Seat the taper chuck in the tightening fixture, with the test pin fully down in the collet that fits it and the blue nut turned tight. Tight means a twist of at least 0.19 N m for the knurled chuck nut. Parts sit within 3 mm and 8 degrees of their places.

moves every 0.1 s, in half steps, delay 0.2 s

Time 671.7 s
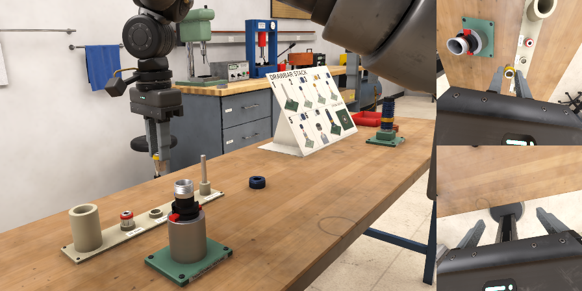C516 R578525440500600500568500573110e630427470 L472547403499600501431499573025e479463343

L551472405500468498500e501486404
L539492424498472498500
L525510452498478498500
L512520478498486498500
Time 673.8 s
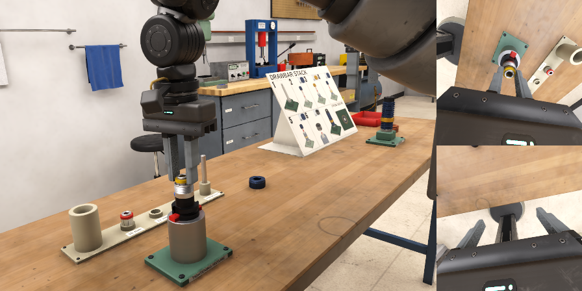C516 R578525440500600500568500573110e630427470 L483553383500600501414499551025e475466324

L502504498498500498515
hold
hold
hold
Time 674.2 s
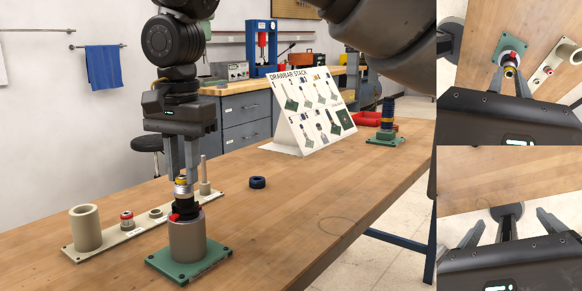C516 R578525440500600500568500573110e630427470 L483553382499600501414499551025e475466324

hold
hold
L500488500500494500500
L500472500500484500500
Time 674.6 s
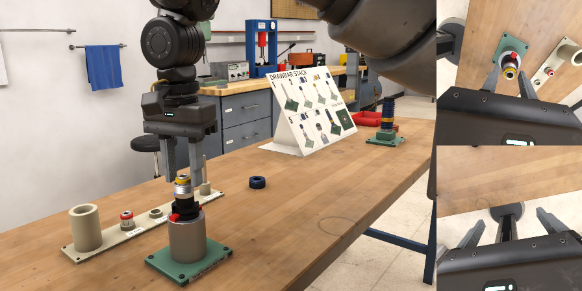C516 R578525440500600500568500573110e630427470 L483554382500600500414500551040e475466324

L500460514500474500500
L502456534500468500500e516468528
L507462566500466500500
L509476594500466500500
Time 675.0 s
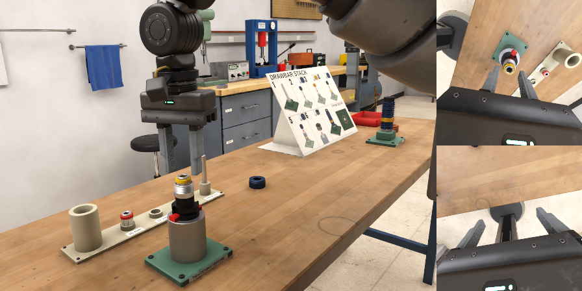C516 R578525440500600500568500573110e630427470 L483548384500600500408500540040e476464324

L509490612500464500496
L509500618500464500500
L509506618500462502494
L509510616502462502500e533508612
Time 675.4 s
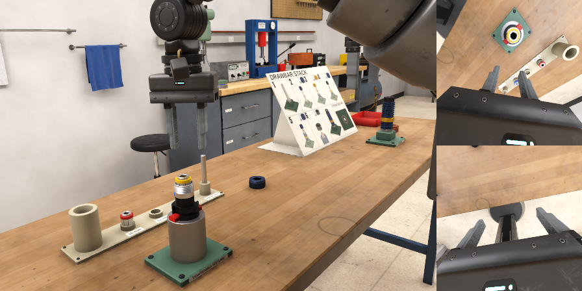C516 R578525440500600500568500573110e630427470 L485544402500600500401500516037e480459339

L509514616502464500500e541508610
L509518614502464500500
L509524614500466500500
L507530612500466502500
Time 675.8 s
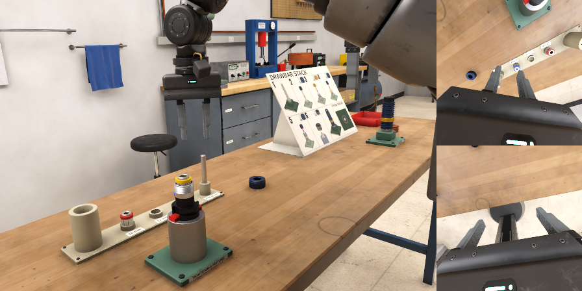C516 R578525440500600500568500573110e630427470 L487546425500600500400500491034e486461362

L507536596502468502500
L505538568502472502500
L502536536502482500500
L498530514
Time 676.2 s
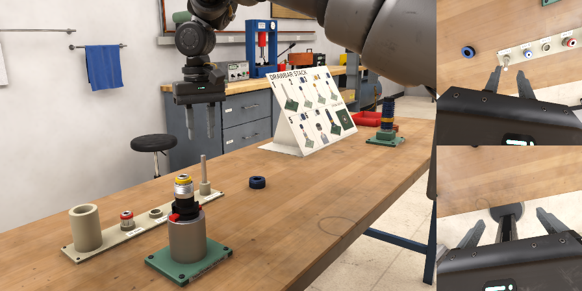C516 R578525440500600500568500573110e630427470 L489553447500600500406500467034e497470386

L498520502
L498508500500500502500
hold
hold
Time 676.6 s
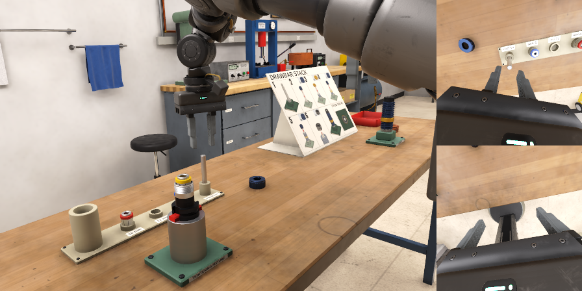C516 R578525440500600500568500573110e630427470 L489557449500600500407500463034e498474388

L500500498
hold
L500502498
L500510500
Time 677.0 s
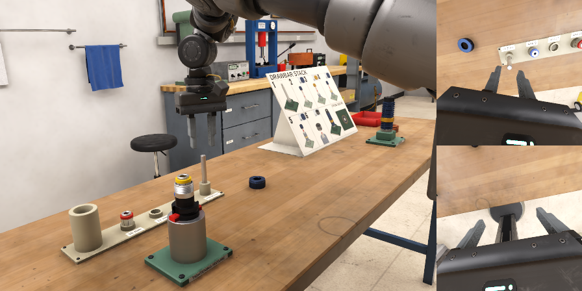C516 R578525440500600500568500573110e630427470 L489557449499600500407500463034e498474388

L500524500
L500542500500498498500
L500554500
L500550500
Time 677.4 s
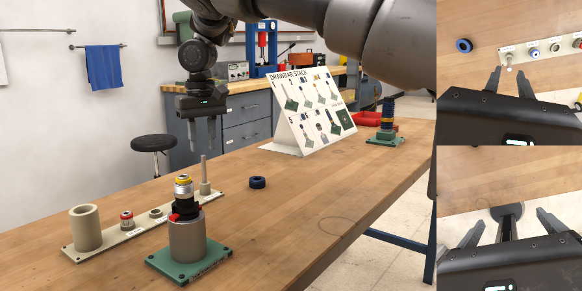C516 R578525440500600500568500573110e630427470 L489560449500600500407500463034e497475388

L500538500
L500520500
hold
hold
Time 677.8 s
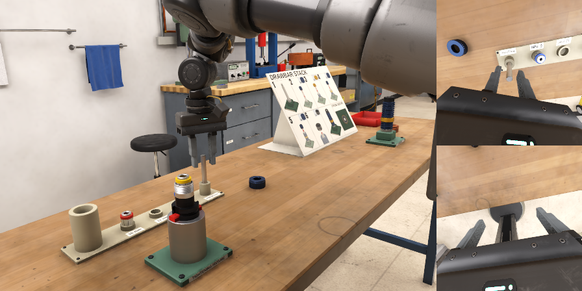C516 R578525440500600500568500573110e630427470 L489570449500600500407500462034e495482389

L500500500500502500466
hold
L500500500500500500500
hold
hold
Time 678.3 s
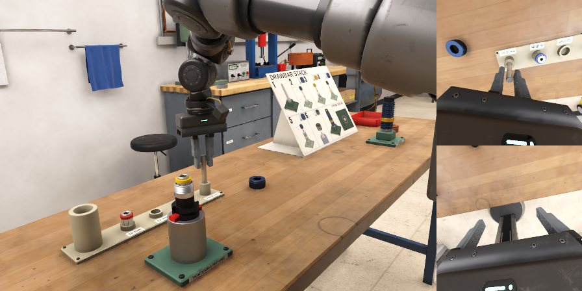C516 R578525440500600500568500573110e630427470 L489570449500600500407500463012e495482390

hold
L500496500500498500500
L500480500500490500500
L500458498500480500500
L500434490500472500500
L500418478500470500500e500442472
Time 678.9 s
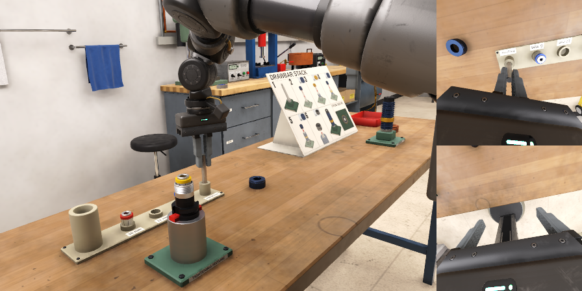C516 R578525440500600500568500573110e630427470 L489569449500600500408500461011e496481389

L497412450500468500500e487426446
L495416426500468500500e479420424
L493428408500468500500e471430408
L491436400500466500500e471440402
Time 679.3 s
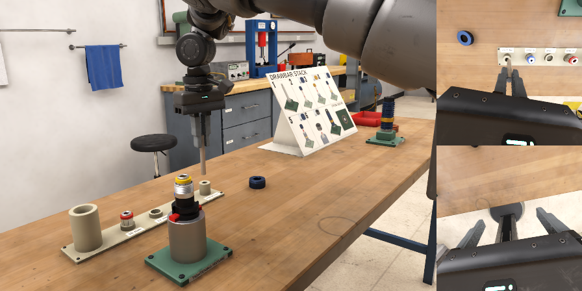C516 R578525440500600500568500573110e630427470 L488554444500600500418500443011e495471383

L491440396498466498500e479440398
L493442394498466498500e483446394
L493446392498466498500e485456394
L493450390500464500500e493456392
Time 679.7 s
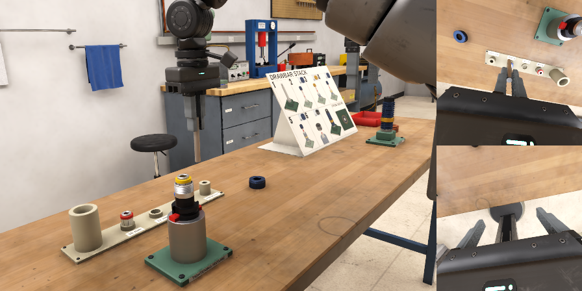C516 R578525440500600500568500573110e630427470 L486539423500600501435500424011e488455359

L491454390500466500500e499460390
L493458390498468500500e499472390
L493464392498468498500e499484394
L493470400498470498500e511480402
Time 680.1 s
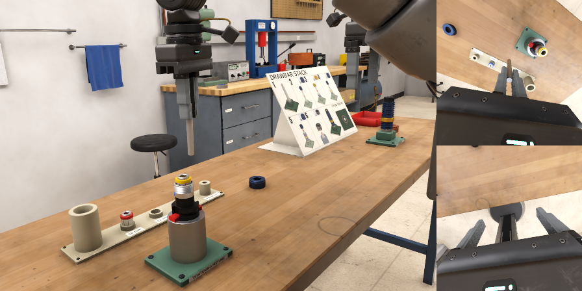C516 R578525440500600500568500573110e630427470 L485530402500600501455501411011e487448337

L493486424498474500500e511486426
L495502450498478500500e504496454
L498516476
L498520494
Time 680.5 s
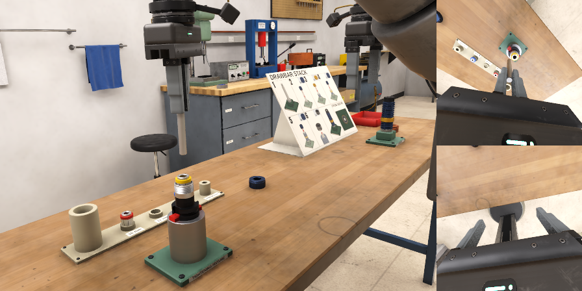C516 R578525439500600500568500573110e630427470 L483525384500600501473501404011e488446321

L500518500500500500500
L500512500
L502506500
L502504500
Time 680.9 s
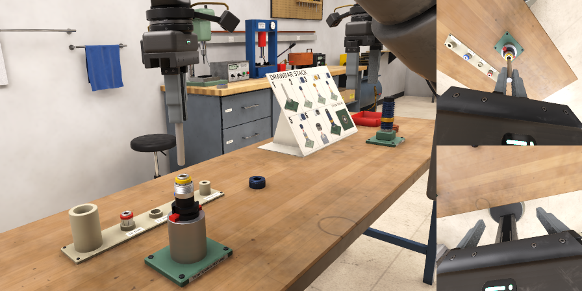C516 R578525440500600500568500573110e630427470 L483529382500600500477500403011e487447321

hold
hold
hold
hold
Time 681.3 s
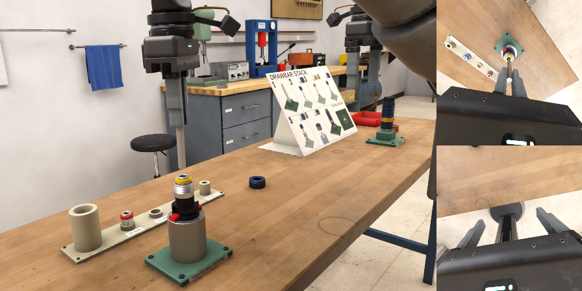C516 R578525440500600500568500573110e630427470 L483530382500600500477500403011e486448321

L500508500
L500516502
L500522502
L500522500
L502526498
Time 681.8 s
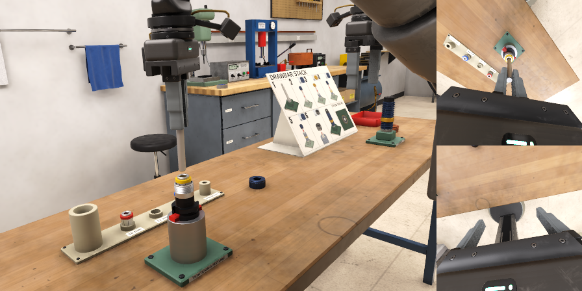C516 R578525440500600500568500573110e630427470 L483532382500600500476500403011e485449321

L502532500
L500542500
L500548500
L500544500e488518508
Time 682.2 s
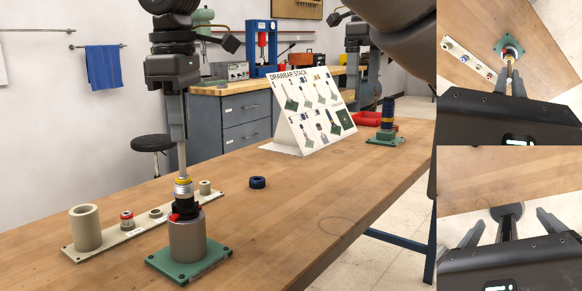C516 R578525440500600500568500573110e630427470 L483538382500600500477500403011e483453322

L500532500
L500516500
hold
hold
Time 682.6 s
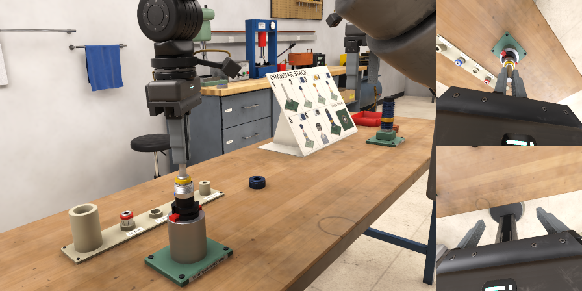C516 R578525440500600500568500573110e630427470 L483545382500600500477500403011e481455323

L500502500
hold
L500502500500500500515
hold
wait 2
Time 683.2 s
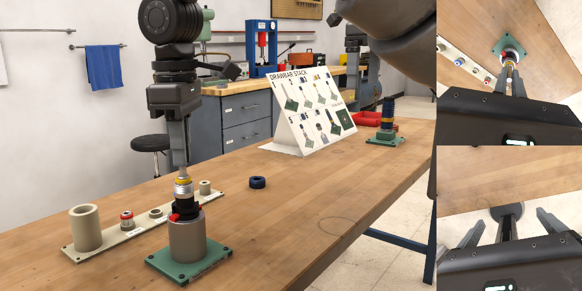C516 R578525440500600500568500573110e630427470 L483545382500600500477500403011e481456324

L502490500500494500500
L502470500500484500500
L502452502500476500500
L502444504500470500500
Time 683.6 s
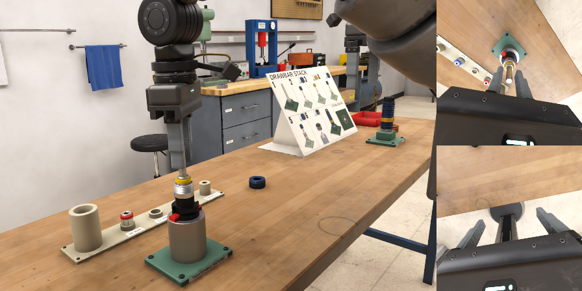C516 R578525440500600500568500573110e630427470 L483545382500600500479500402026e481455323

L512456524500468500500
L527478552500468500500
L539504580500468500508e511488582
L545522596500468500500
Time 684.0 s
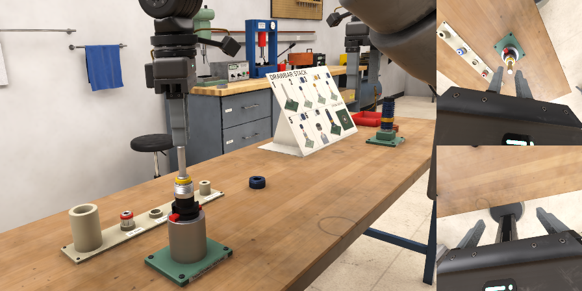C516 R578525440500600500568500573110e630427470 L484536384500600501497501400026e484451323

L549532603500466500517
L551538603500466500500
L549542599500466500509
L547544598502466500500e521528604
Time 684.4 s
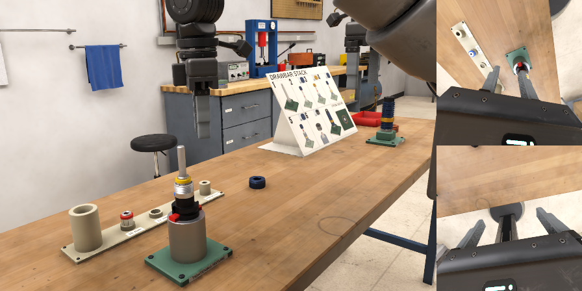C516 R578525440500600500568500573110e630427470 L494540404500600500522500402043e486452348

L549546597502464500508e527532604
L547548598502464500500e531538602
L547550596500466500505e533544600
L547552596500466500500e537550598
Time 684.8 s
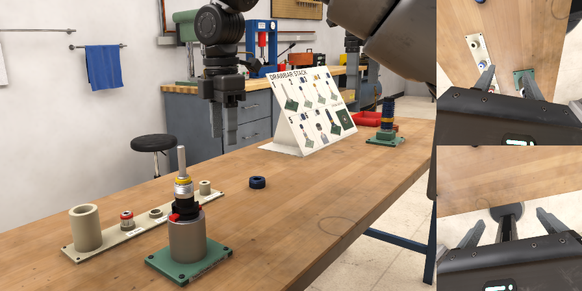C516 R578525440500600500568500573110e630427470 L502547421500600500542500409060e490456364

L547554594502466500500e543552594
L545556594502468500500e549554589
L545560592502468500500
L543564590502470500500
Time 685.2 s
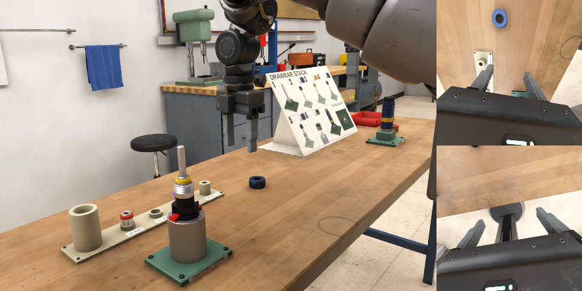C516 R578525440500600500568500573110e630427470 L513559442500600500564500424065e500469388

L537566576502472500500
L525564556500476500500
L512554532500482502500
L504538514
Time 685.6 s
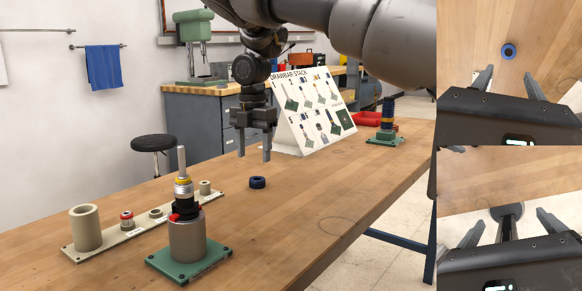C516 R578525440500600500568500573110e630427470 L521572459501600500579499438065e511482402

L500522502
L500508498502500500500
hold
hold
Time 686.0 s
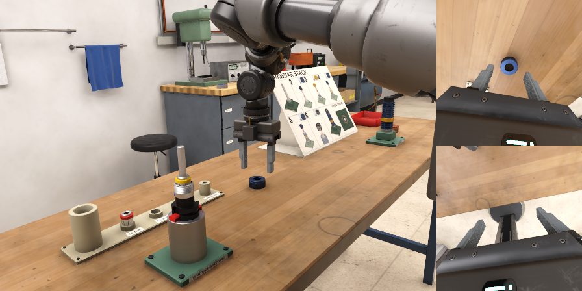C516 R578525440500600500568500573110e630427470 L522579462500600500582500443065e513486405

L500500500
L500502500
L500518500
L500536500
L500546500
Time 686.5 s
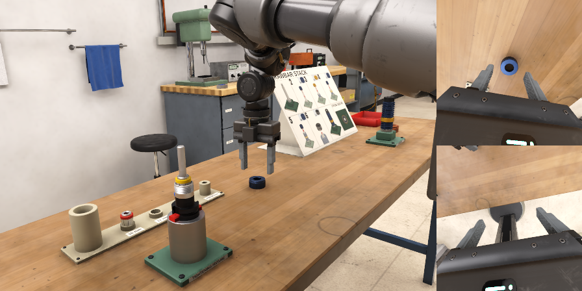C516 R578525440500600500568500573110e630427470 L522579462500600500582500443065e512486404

L498544500
L500528500
hold
L500500500
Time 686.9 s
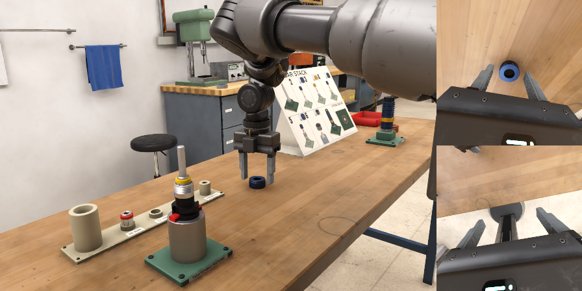C516 R578525440500600500568500573110e630427470 L522588462500600500582500443065e512493406

L500500500500500500465
hold
hold
hold
